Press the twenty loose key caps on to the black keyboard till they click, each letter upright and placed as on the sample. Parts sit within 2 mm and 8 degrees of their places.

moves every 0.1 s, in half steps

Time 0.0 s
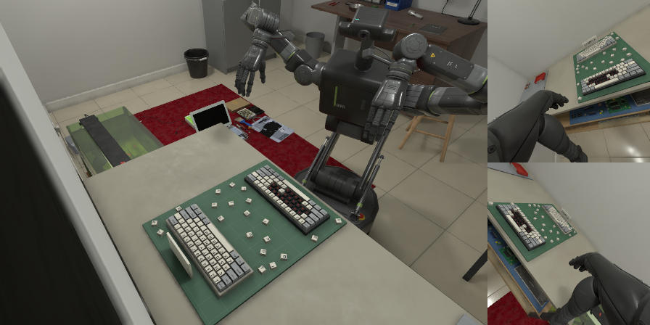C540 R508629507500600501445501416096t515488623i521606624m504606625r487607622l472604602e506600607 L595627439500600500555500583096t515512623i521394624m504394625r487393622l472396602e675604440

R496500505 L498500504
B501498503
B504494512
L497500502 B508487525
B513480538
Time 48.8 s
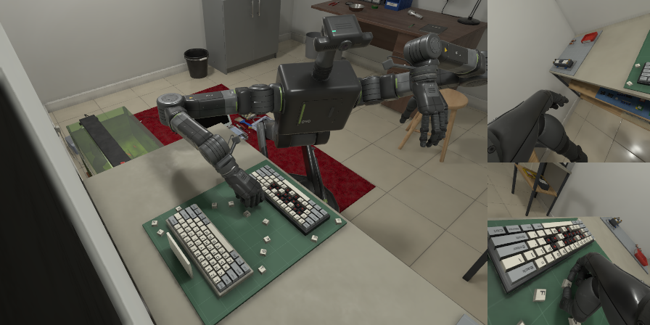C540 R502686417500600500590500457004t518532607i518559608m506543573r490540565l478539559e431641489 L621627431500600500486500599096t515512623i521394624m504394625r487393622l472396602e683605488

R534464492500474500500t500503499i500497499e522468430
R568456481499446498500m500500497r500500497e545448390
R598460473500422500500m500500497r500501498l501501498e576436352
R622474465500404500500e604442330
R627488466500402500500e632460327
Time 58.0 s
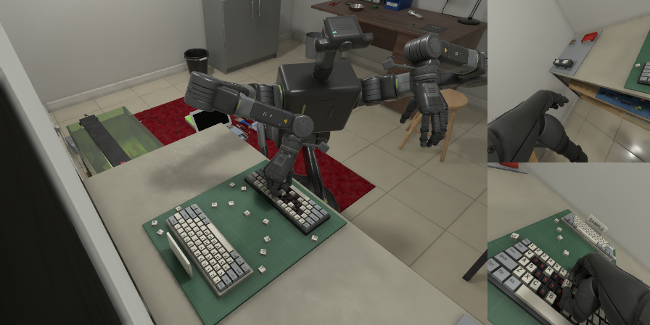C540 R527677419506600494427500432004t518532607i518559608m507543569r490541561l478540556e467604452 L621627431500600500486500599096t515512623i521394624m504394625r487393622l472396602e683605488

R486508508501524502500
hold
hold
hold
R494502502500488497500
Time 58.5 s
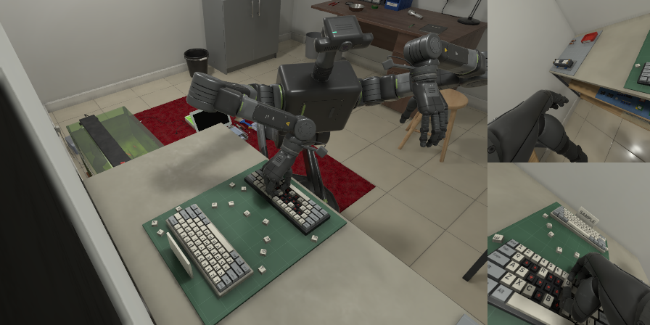C540 R526678420504600494420500440004t518532607i518559608m507543569r490541561l478540556e469604451 L621627431500600500486500599096t515512623i521394624m504394625r487393622l472396602e683605488

R492504503499480496500
R492508503499484496500t499503498m500501499r500501499l501500499
R494512502499492498500
R498512501499498498500
R498508501
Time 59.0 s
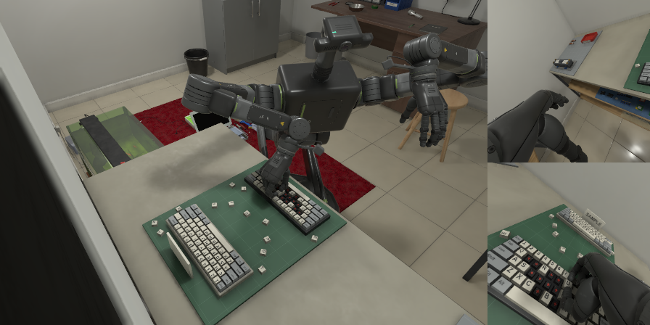C540 R525680420507600494426501433004t517532607i518559608m507544568r490541561l479540555e465606453 L621627431500600500486500599096t515512623i521394624m504394625r487393622l472396602e683605488

hold
Rt500502499
Rt500501500i500499500
Rt500499500i500501500
Rt500498500i500502500
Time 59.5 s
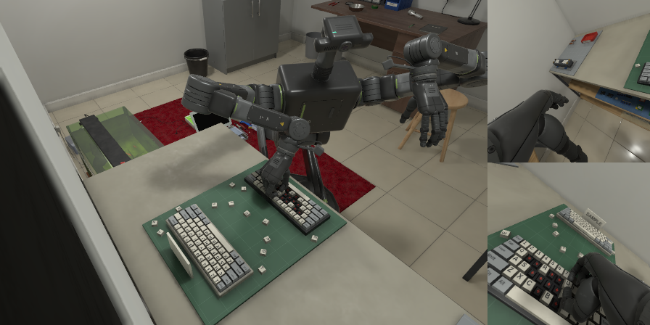C540 R525680420507600494426501433005t517532607i518559609m507544568r490541561l479540555e464607453 L621627431500600500486500599096t515512623i521394624m504394625r487393622l472396602e683605488

Ri500503500
Rt500500499i499503500m500500503r500500502l500500502
Rm500499504
R497498502504500505500i500501499m500499504r500500502
R497494502506500508500i500500499m499500502r500500502l500500502
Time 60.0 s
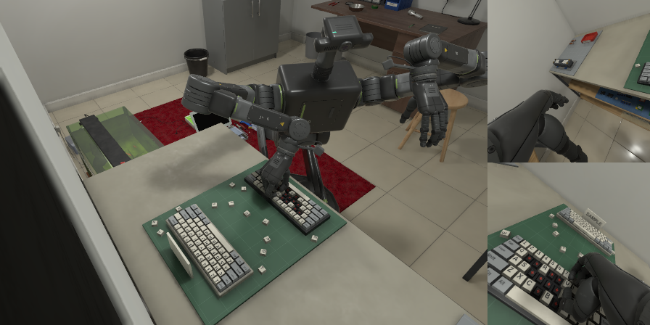C540 R525680420506600495426501433007t517531606i518563608m507543572r490541563l478540557e465606452 L621627431500600500486500599096t515512623i521394624m504394625r487393622l472396602e683605488

R498492504507500510500m499500502r500500502
R498496504507500510500t500503500i500497500m500500502r500499503l501499503
Rt500505500i500495500
R496504501502500503500
R496506501i501495500
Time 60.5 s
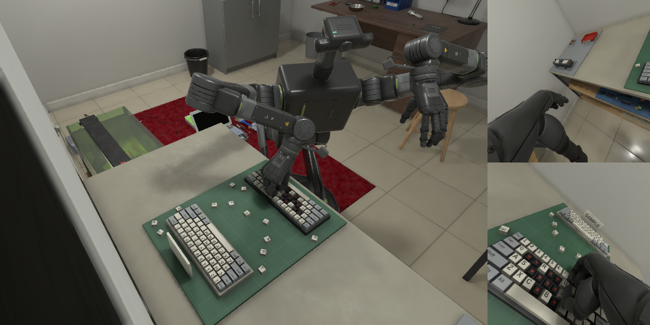C540 R525679421500600500426500433001t517535606i518559608m507543574r490540566l479539560e468605451 L621627431500600500486500599096t515512623i521394624m504394625r487393622l472396602e683605488

R496510501i501495500
R497518502t500501500i501495500
R497526502t500502500i500495500e527502479
R498522504t500503500i500497500
hold
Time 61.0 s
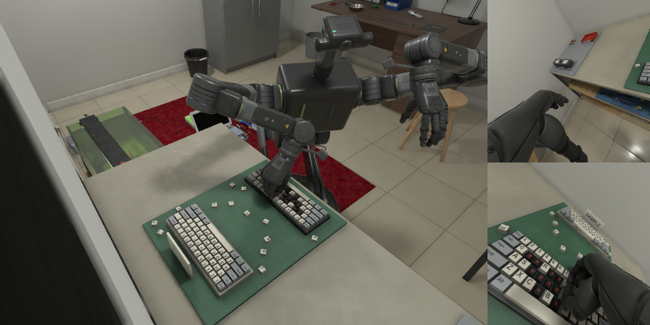C540 R525681420500600499426499433000t517538606i519553607m507543574r490540566l479539560e469605451 L621627432500600500486500599096t515512623i521394624m504394625r487393622l472396602e683605488

Rt500503501
hold
R495518504t501503501
R495510504t501493501i499510501
R495494504t501488501i498515501
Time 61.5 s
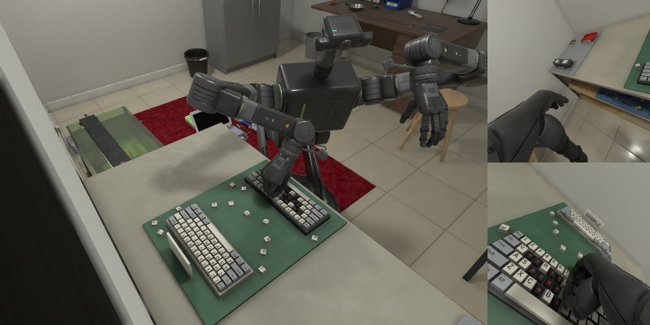C540 R525681420500600499426499433000t517539605i519553606m507543574r490540566l479539560e469605450 L621627432500600500486500599096t515512623i521394624m504394625r487393622l472396602e683605488

R487484500503496500500t501487502i498517502
R472482493502488499500
R445488484502470499500t500499500i500500501
R413496471502452499500t499503500i500496500e396564559
R386500459502436499500i500495500e369602589
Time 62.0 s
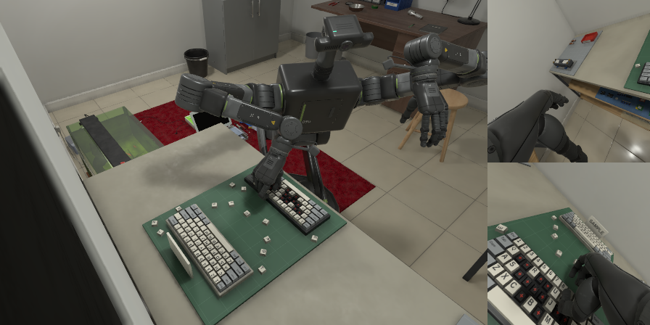C540 R517678417501600501439501421012t518528607i517566608m507543574r490540566l479539560e455610459 L621627432500600500486500599096t515512623i521394624m504394625r487393622l472396602e683605488

R371502452503428498500t500502500e375622610
R368500452502426499500
R371500452502428499500
R375502454500428500500
R374504453501428502500
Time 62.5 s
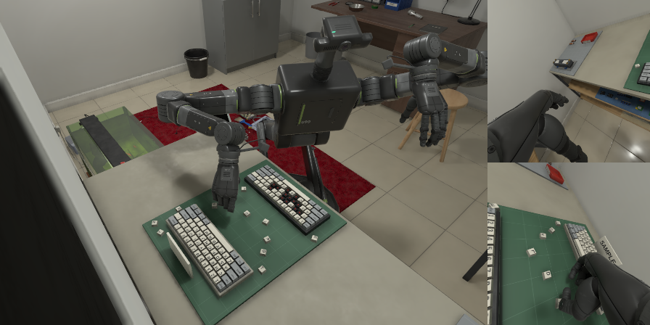C540 R487678406501600504493504400008t518530607i518564608m507543574r490540566l479539560e431638488 L621627432500600500486500599096t515512623i521394624m504394625r487393622l472396602e683605488

R375504454501428502500
R378502455501428502500
R378500455501428502500
R380502455502430503500
R380504455502432503500
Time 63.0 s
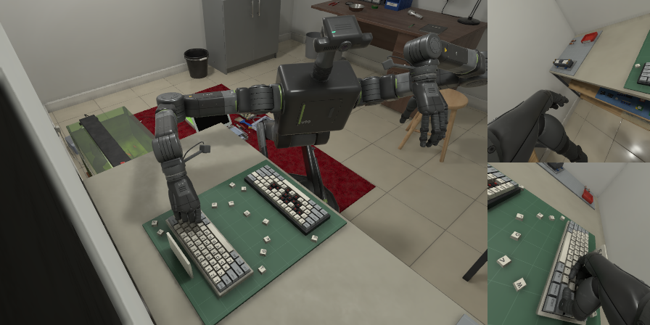C540 R457678395497600507549507413008t518530607i518564608m507543574r490540566l479539560e431640489 L621627431500600500486500599096t515512623i521394624m504394625r487393622l472396602e683605488

R391508460501438502500
R402510464500444503500
R425510474500456503500
R447508483500470503500
R471506492498484501500
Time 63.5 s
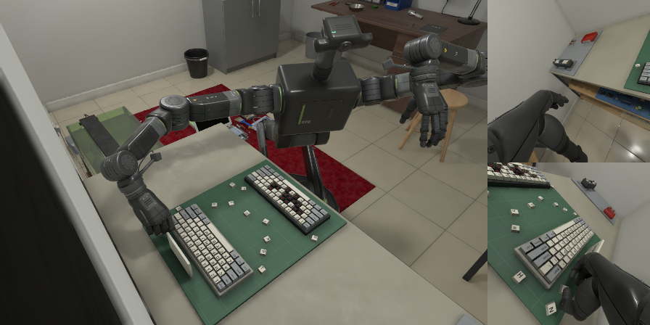C540 R437679387494600506580508441008t518530607i518564608m507543574r490540566l479539560e439634471 L621627431500600500486500599096t515512623i521394624m504394625r487393622l472396602e683605488

R487504500498494501500
hold
R497502502
hold
hold
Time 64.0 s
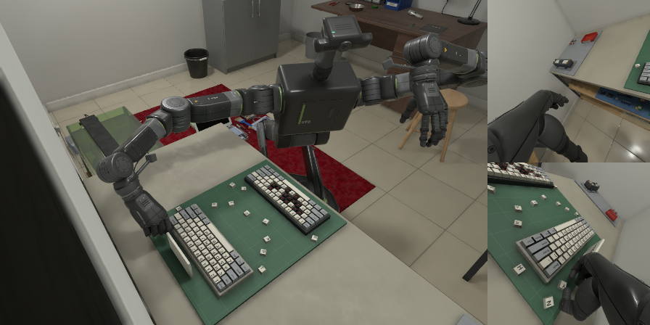C540 R436680386493600505582509443008t518530607i518564608m507543574r490540566l479539560e440634469 L621627432500600500486500599096t515512623i521394624m504394625r487393622l472396602e683605488

hold
R500518500e511494484
R500532500e511498484
R500536500
R498530501t500501500i501497500
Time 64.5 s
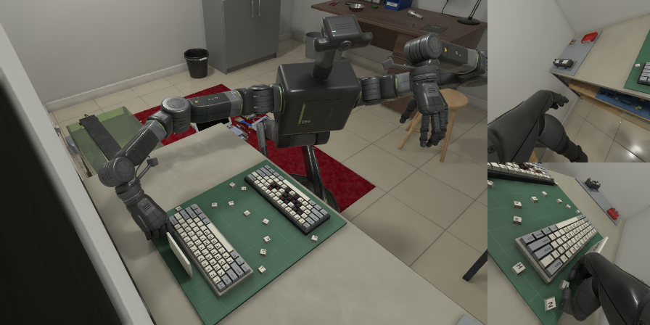C540 R436684386493600505582509443008t518530607i518564608m507543574r490540566l479539560e440634469 L621627431500600500486500599096t515512623i521394624m504394625r487393622l472396602e683605488

R498520501t500503500i501495500
R498510501i501495500
Rt500503500i500495500
Rt500500499i500499499
R498504504t500501498i500498498m500500498r500500499l500500498
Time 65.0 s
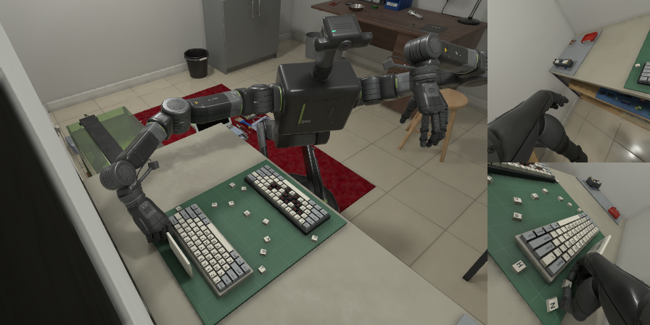C540 R436686386493600505582509443004t518532607i518559609m507543574r490540566l479539560e440635469 L621627432500600500486500599096t515512623i521394624m504394625r487393622l472396602e683605488

R497500502m500500497r500500497
R497474502t500502499i500497499m500500497l500500497
R501444502m500500497r500500497
R515428506500494500500m500500497l500501498
R535434513500486500500r500501498l500501498
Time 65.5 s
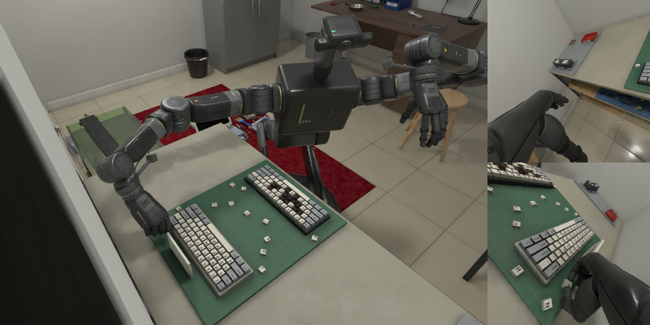C540 R437677386493600505582509443004t518532607i518559608m507543570r490540562l479539556e440633469 L621627431500600500486500599096t515512623i521394624m504394625r487393622l472396602e683605488

R571450527500472500500
R601464537500460500500e499482508 Le507514500
R622482545500452500500e499486506
R629494548502448499500e506486495
R632500548502448499500e511488484
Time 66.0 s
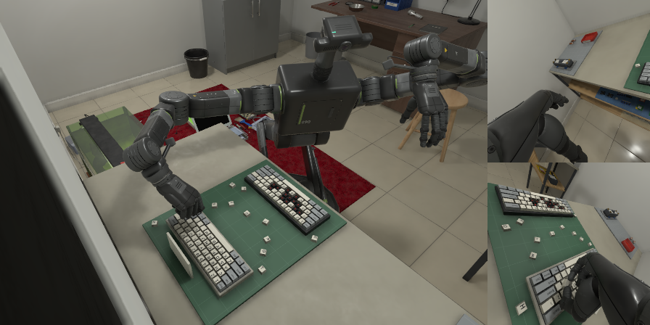C540 R461669394491600502596509472004t518532607i518559608m507543569r490541561l478540555e438631474 L621627431500600500486500599096t515512623i521394624m504394625r487393622l472396602e683605488

R631502546502448499500e518486471
R632504548500446497500e524484462
R632506548500446497500e531480451
R632504548500446497500e537474447
R634502547502448499500e547470436
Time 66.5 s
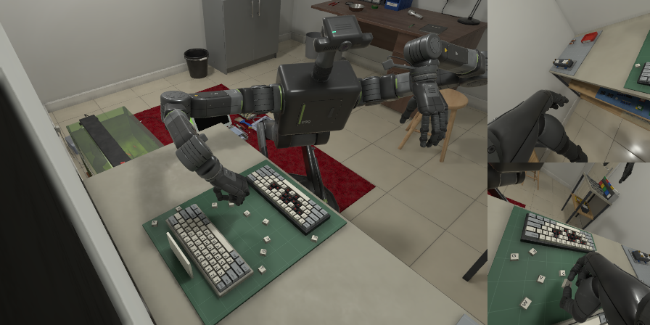C540 R492669404491600498598509516004t518533607i518559608m507543569r490541561l478540555e441628470 L621627431500600500486500599096t515512623i521394624m504394625r487393622l472396602e683605488

R631506546502448499500e555470430
R629512548502448499500e563474424
R620528545500452497500e567480424
R605540538500458497500e568488428
R573544527500470497500
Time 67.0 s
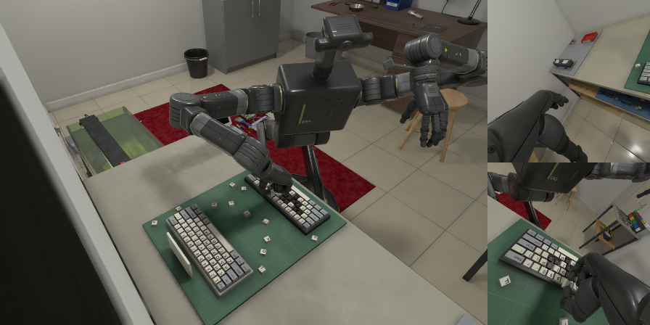C540 R522673414492600495584509553004t518533607i518559608m507543569r490541561l478540555e451624457 L621627431500600500486500599096t515512623i521394624m504394625r487393622l472396602e683605488

R545538519499480498500
R517522509
hold
hold
hold
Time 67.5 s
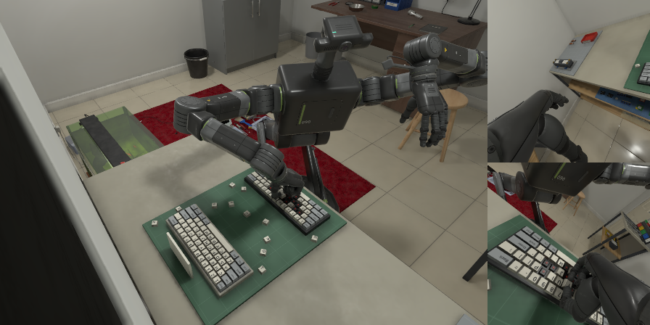C540 R529678416493600494579509560004t518533607i518559608m507543569r490541561l478540555e454624453 L621627432500600500486500599096t515512623i521394624m504394625r487393622l472396602e683605488

hold
R497502500502498499500
R499504498502496496500
R499508498
R497512500
R498510501
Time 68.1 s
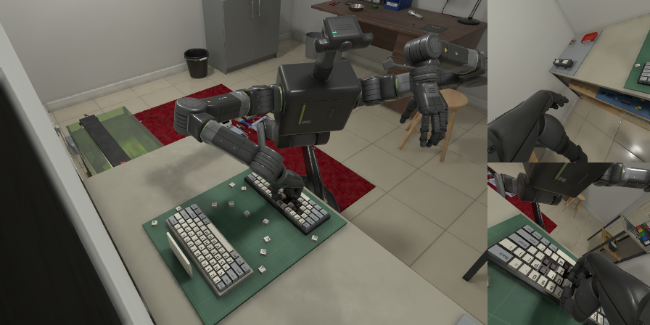C540 R529679416495600495578507562004t518533607i518559608m507543569r490541561l478540555e455625452 L621627431500600500486500599096t515512623i521394624m504394625r487393622l472396602e683605488

R497508502
hold
hold
Rt500501500i500499500
Rt500499500i500501500
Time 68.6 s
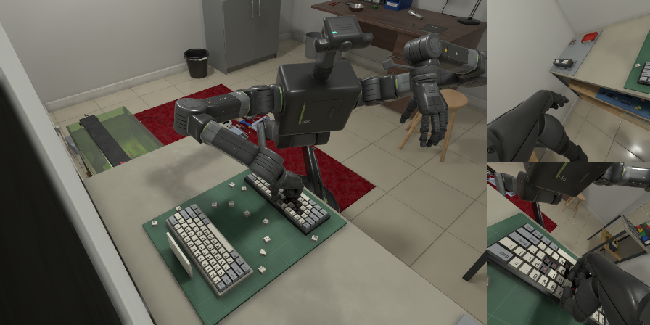C540 R529680416495600495578507562004t518532607i518559608m507543569r490541561l478540555e454626452 L621627431500600500486500599096t515512623i521394624m504394625r487393622l472396602e683605488

Rt500498500i500502500
hold
Rt500500499i500502500m500500502r500500502l500500502
Rt500501500m500500504r500499503
R498498501503500498500m500500504r500499503
